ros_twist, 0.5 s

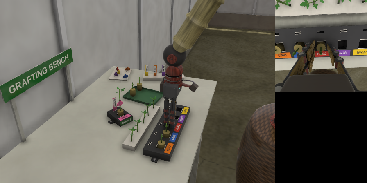R 454 141 60, 0 0 -100, 30 -95 0, 37. Base. Camera -3 902 669, 56 -68 -48, -77 -63 -1

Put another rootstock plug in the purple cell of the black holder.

twist: {linear: {x: 0.072, y: -0.031, z: 0.131}, angular: {x: 0.00, y: 0.00, z: 0.00}}
gripper: {position: 0.037}
cmd_vel: {linear: {x: 0.000, y: 0.000}, angular: {z: 0.000}}
